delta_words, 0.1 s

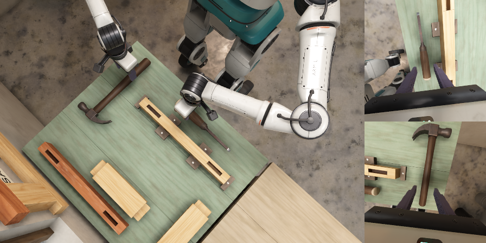R -200 1054 414, 0 100 0, -73 0 69, 58. L 37 1054 267, 0 100 0, -68 0 -73, 56. Base. Camera 1144, 0 98 21, 100 0 0

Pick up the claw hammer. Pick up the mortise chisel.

R down 30 away 1 tipaway 0 close 7 L right 1 down 30 tipaway 0 close 5 B500500500
